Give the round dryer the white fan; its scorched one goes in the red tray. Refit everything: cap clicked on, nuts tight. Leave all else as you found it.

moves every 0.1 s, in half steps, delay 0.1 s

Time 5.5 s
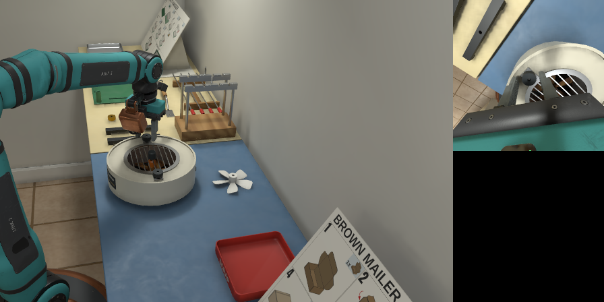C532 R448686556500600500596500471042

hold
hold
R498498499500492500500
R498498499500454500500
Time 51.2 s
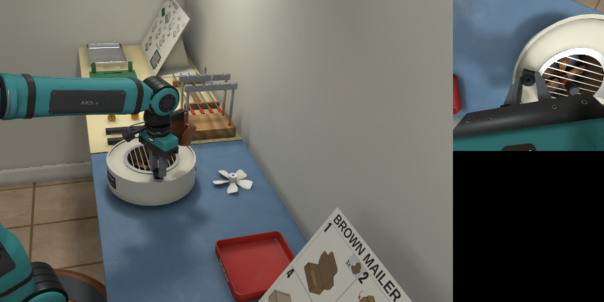C532 R463686510500600500416500554026

R498494501500372500500
R498494501500370500500
R498494500500370500500
R500494500500370500500
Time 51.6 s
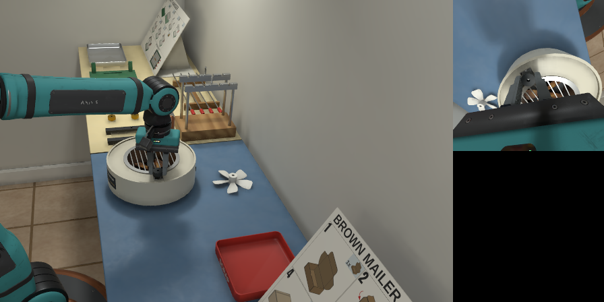C532 R463686510500600500402500482026

R500494500500372500500
R500494500500372500500
R500494500501370498500
R500496500500370500500
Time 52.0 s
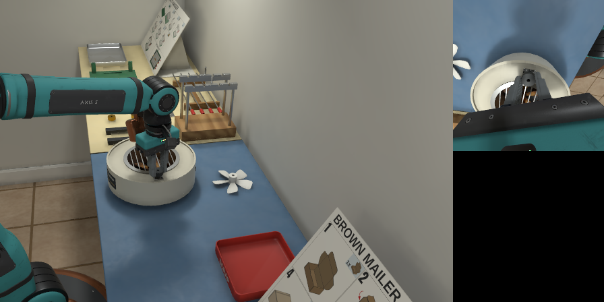C532 R463686510500600500440500420026

R500496500499370498500
R500496500499372498500
R500496500500378498500
R500498500500412500500
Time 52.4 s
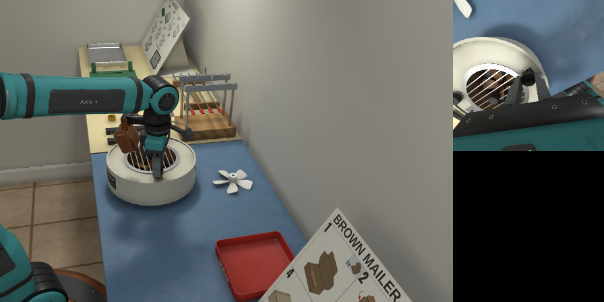C532 R463685510500600500511500401026

hold
hold
hold
R499498502501500498500
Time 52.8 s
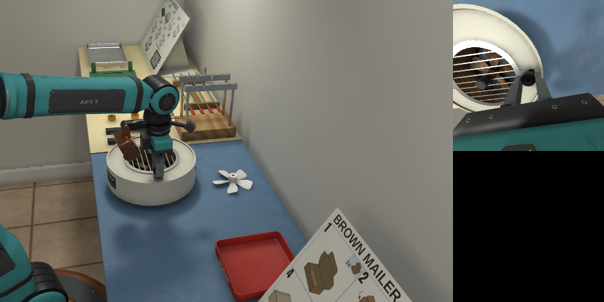C532 R463685510500600500540500408026

hold
R499490502
R499476502
R505466504500516500500
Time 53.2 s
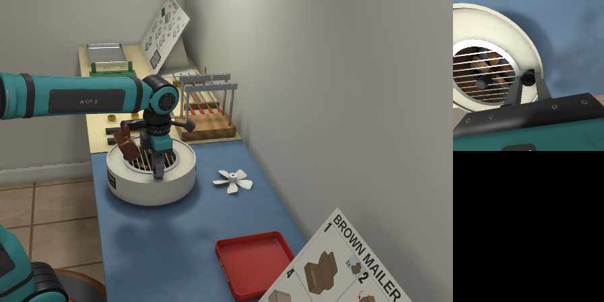C532 R463684510500600500540500408026

R514466508500542500500
R524476515500572500500
R534484518500594500500
R538492521500608500500
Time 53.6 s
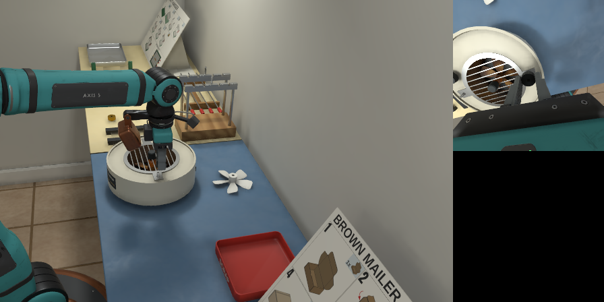C532 R467680512500600500508500400026

R540498523500612500500
R538506521502612498500
R534514518501606498500
R523526514502584499500
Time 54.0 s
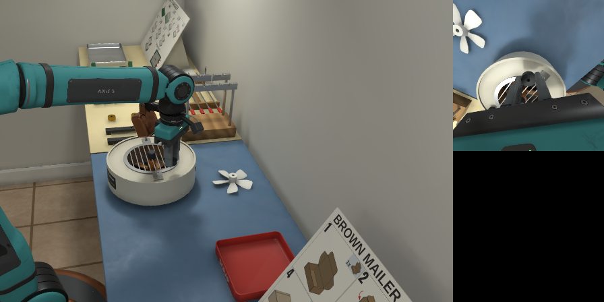C532 R473681515500600500446500416026

R513538509500552500500
R505540503
R499530499
R499516499501500499516
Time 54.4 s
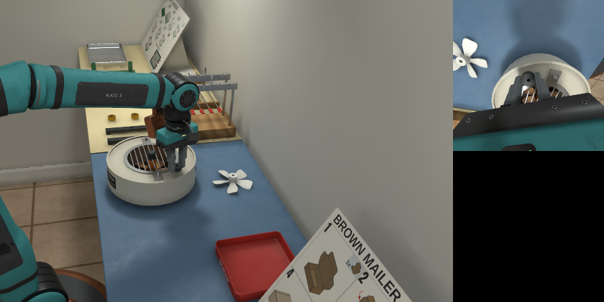C532 R475687516500600500429500430026

hold
hold
hold
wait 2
R497482500
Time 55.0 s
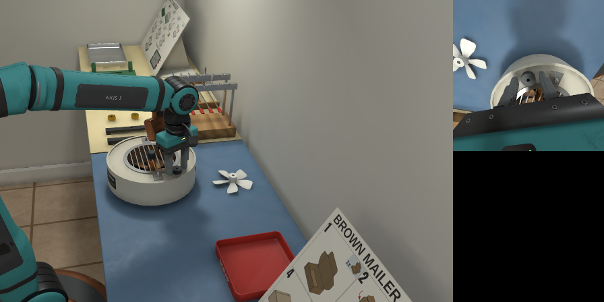C532 R475688516500600500429500430042

R497466500501506499500
R492450506506536489500
R486444511511572480500
R477452520518598473500
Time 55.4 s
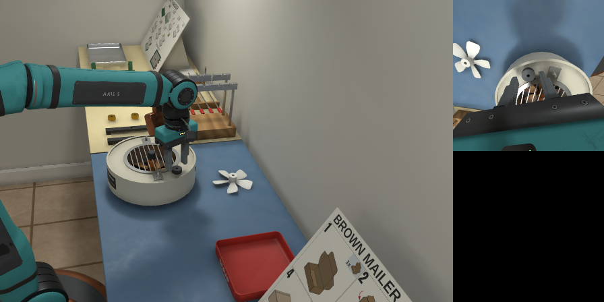C532 R475681517505600502418506443042

R474466523524606473500
R468478529529604474500
R465486531532600477500
R461488531536598477497
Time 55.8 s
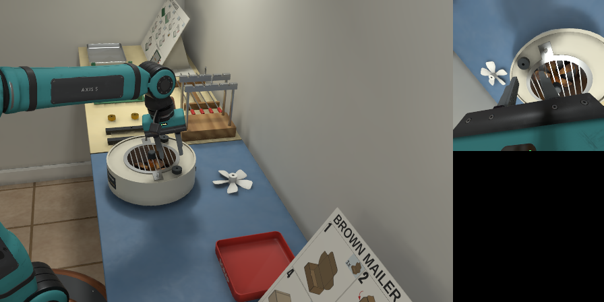C532 R470677522523597508403523501042

R460492532540594480497
R461494533543588481500
R462496532547586482500
R465498529550582484500
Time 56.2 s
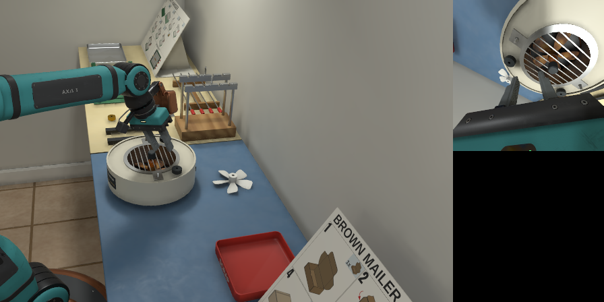C532 R464676527540591513421527555039

R468498525551582486500
R469504526553576486500
R468512526550570489500
R472516522543554492500
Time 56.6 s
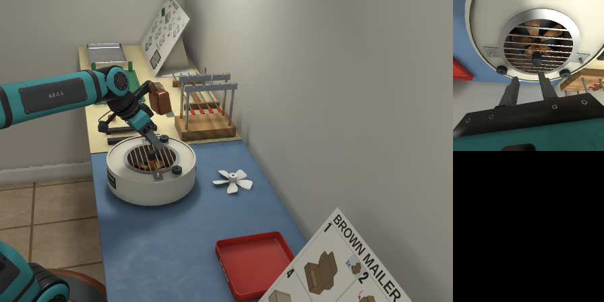C532 R459677531554582517456510589039

R481514515527532495500
R491508507
hold
hold
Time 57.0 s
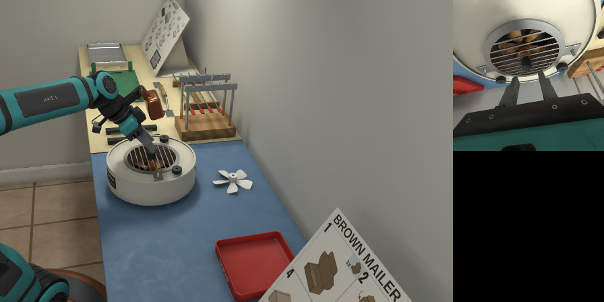C532 R457679533558579518470500595039

hold
R498512499
R498524499
R498536499
R497536501
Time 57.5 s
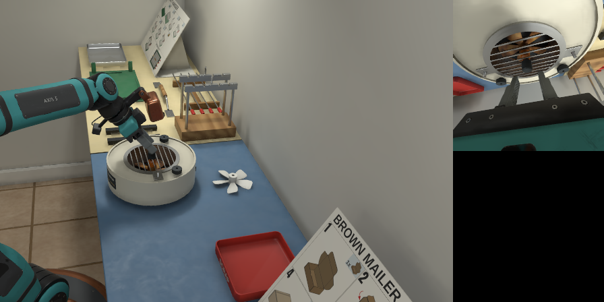C532 R457681533558579519470500595039

R497530501
R497520501
hold
hold
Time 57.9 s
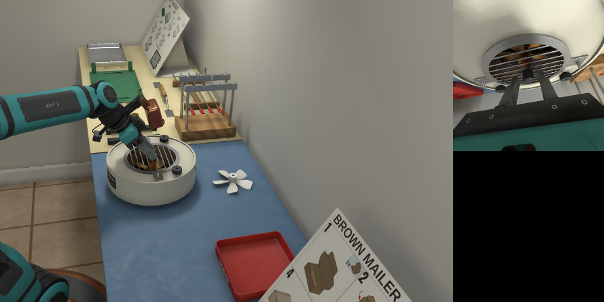C532 R457686533558579518469500595039

hold
R500500500500500500472
hold
hold
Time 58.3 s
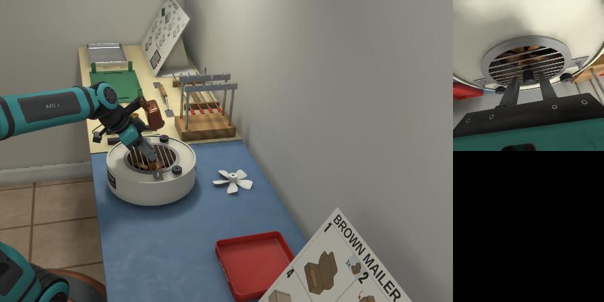C532 R457686533558579519469500595022

hold
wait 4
R497486501
R497472501
R497462501
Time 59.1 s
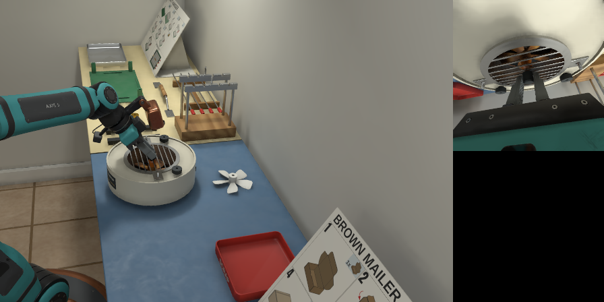C532 R457685533558579518470500595021

R503458497
R524460483500498500500
R550464468500494500500
R569474457500484500500
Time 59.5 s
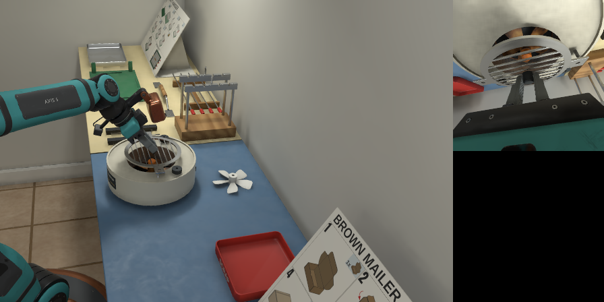C532 R460679531557580519468500595021

R575482453501476498500
R577490451501470498500
R581492451502470496500
R583494450499472497500
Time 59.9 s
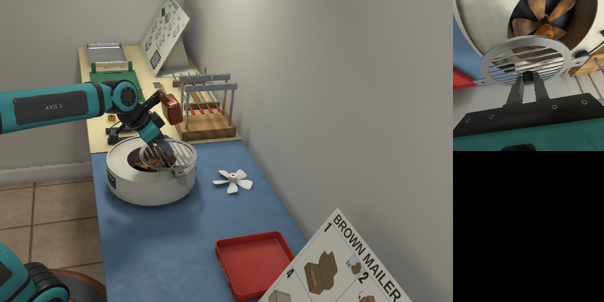C532 R473677523553580528454499589021

R584496447499472497500
R586498446499474497500
R590500443501474498500
R593506443501472498500
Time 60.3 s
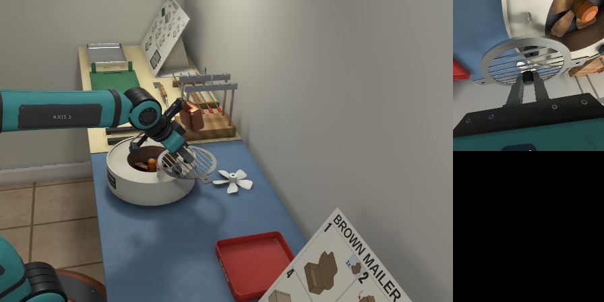C532 R487677514549579537440499580021

R597514440498468499500
R599530438498464499500
R597546439499460499500
R586570445499458499500
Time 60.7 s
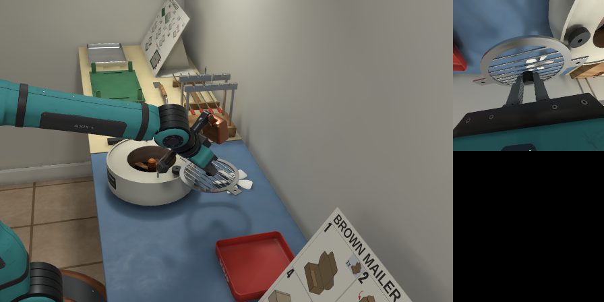C532 R504681504540579546426500567021

R570592456499458499500
R546598469500464500500
R526592482500472500500
R508566490500482500500
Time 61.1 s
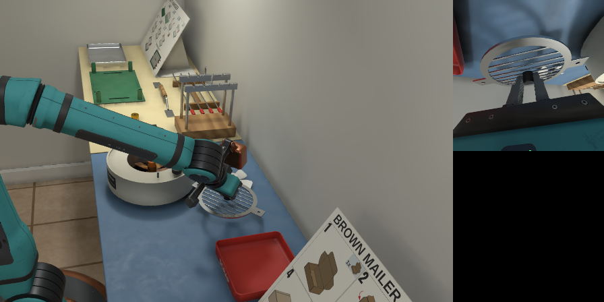C532 R514697498530579553413500549021

R501536497
R497514499
hold
hold
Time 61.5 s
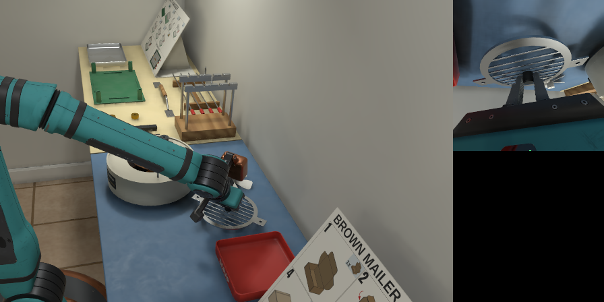C532 R514702498528579554411500546021

hold
R497516499
R498534501502500499500
R498538501
R500526500502500499519
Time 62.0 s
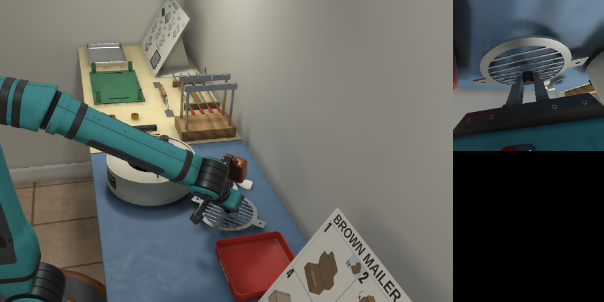C532 R514705498528579554411500546021

hold
R497502499
hold
hold
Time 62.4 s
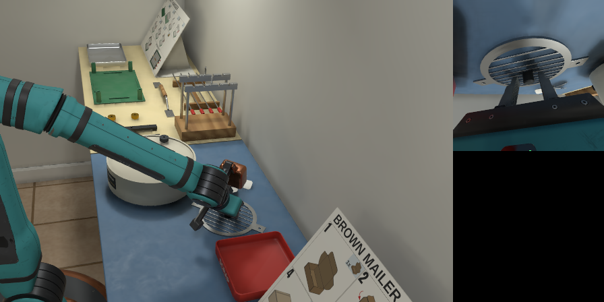C532 R514708498528579555411500546040

hold
R497476499
R497452499500502500500
R493416504500510500500
R484394508498522501500
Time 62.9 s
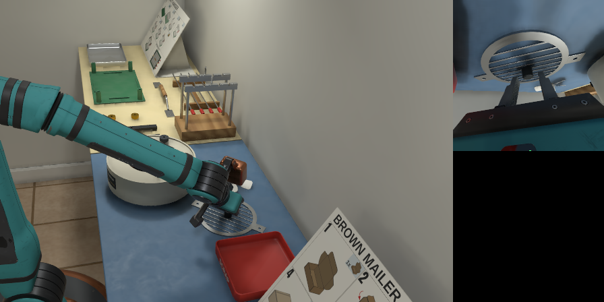C532 R514702498529579554412500547040

R460384523498532501500
R437388538498540501500
R415410552497542499500
R402432559497544500500
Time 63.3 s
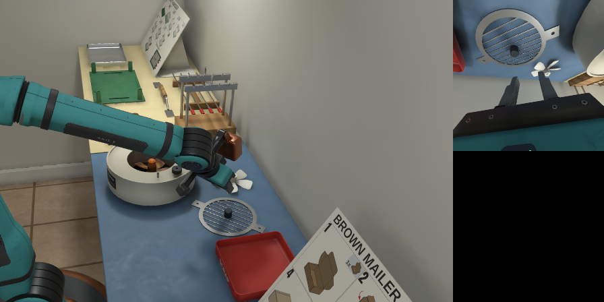C532 R505684503538580546423500564040

R398458561500540500500
R398474560501536501500
R400486559501532501500
R403492559502530501500
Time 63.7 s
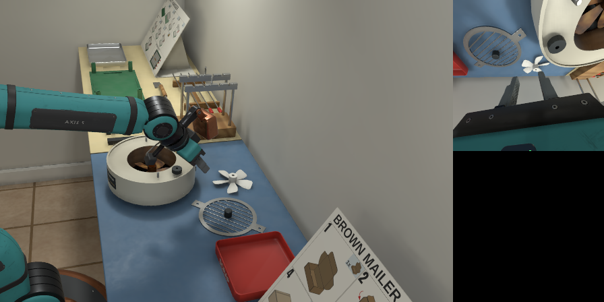C532 R489678514547581536439500579040

R406496556500528500500
R410500554502528501500
R414504552501530503500
R417506551501532503500
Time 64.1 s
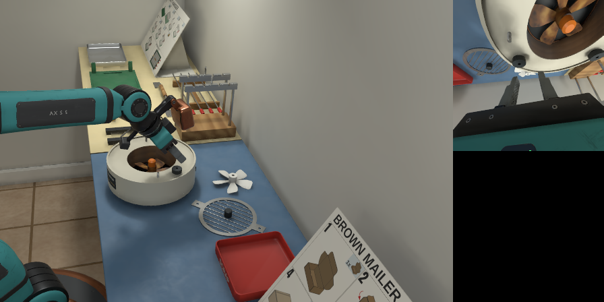C532 R473678523552581528453500588040

R416512551501530503500
R411524553499526502500
R422534547499518502500
R447536531499510502500
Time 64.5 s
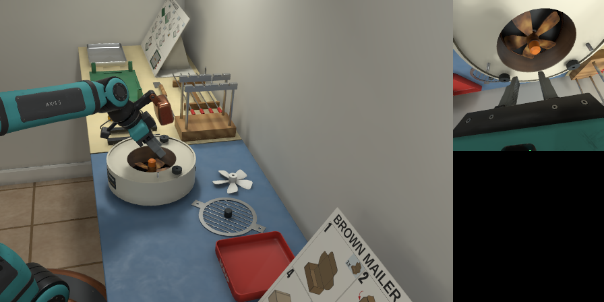C532 R459681531556581519467500595040

R476530515
R492522504
R497512501
hold
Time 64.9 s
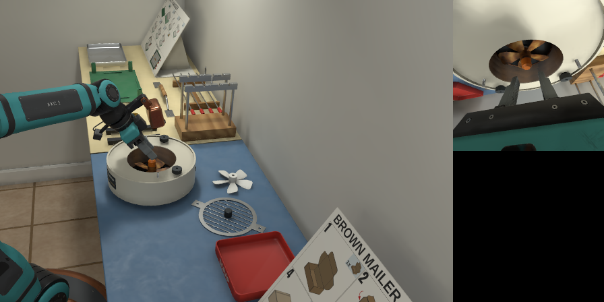C532 R457686533556581518469500595040

R497500501
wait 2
R498512499
R498524499
R498534499
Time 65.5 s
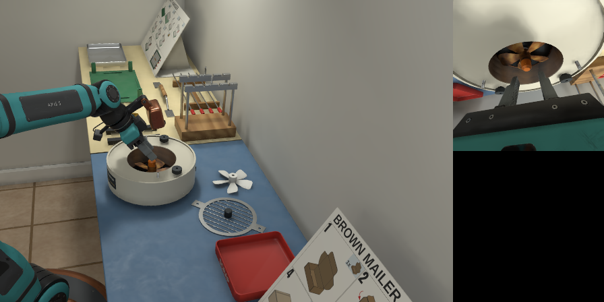C532 R456687533555581518469500595040

R498536499
R498530499
R498520499
hold
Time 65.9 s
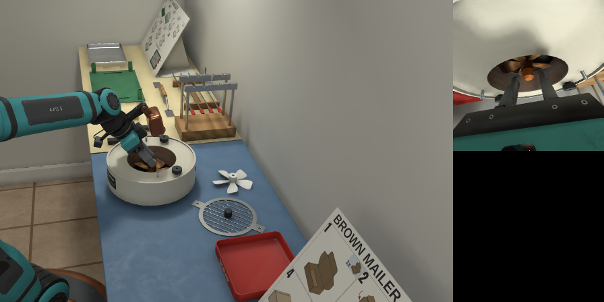C532 R456693533555581518469500595040

hold
hold
R497500501500502500471
hold
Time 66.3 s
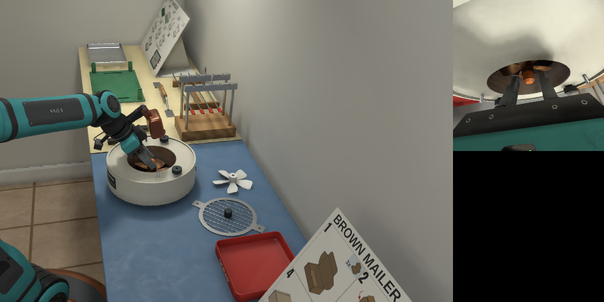C532 R456693533555581518469500595040

hold
hold
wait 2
R498486499
R498472499
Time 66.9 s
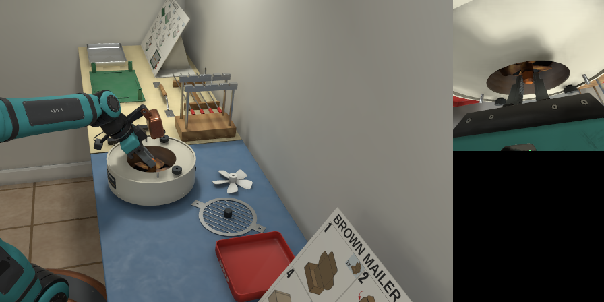C532 R456694533555581517470500595021

R498458499
R502454501
R521446507
R548440515
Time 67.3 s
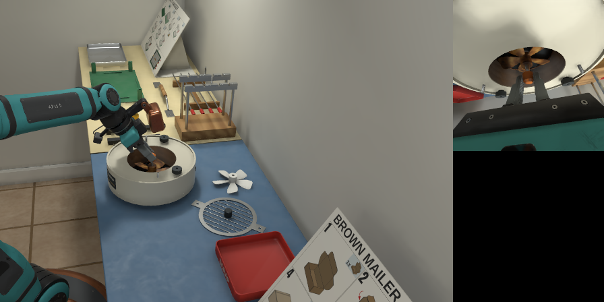C532 R457686533555581518470500595021

R585450529
R612470538
R614498539
R595516531
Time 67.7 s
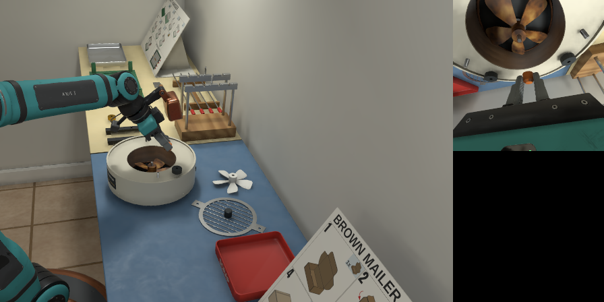C532 R473680538555582518470500595021

R559520519
R527514509
hold
hold
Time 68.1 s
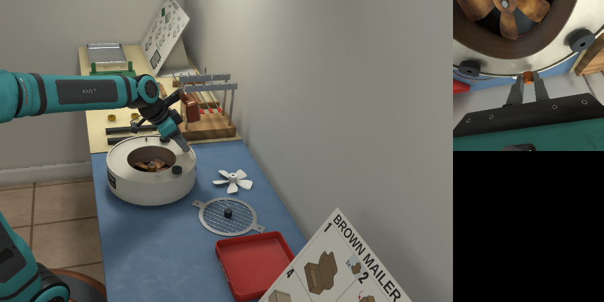C532 R481683541555581518470500595021

hold
R500512500
R500522500
R500526500
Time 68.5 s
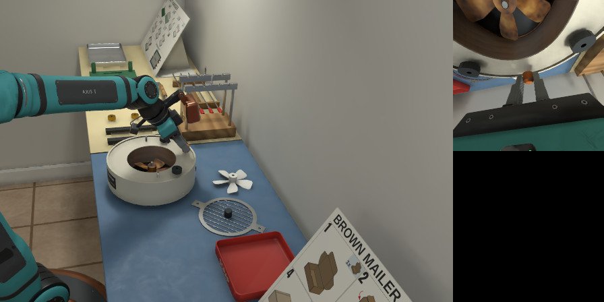C532 R481685541555581517470500595021

R498518499500500500519
R498508499
hold
hold
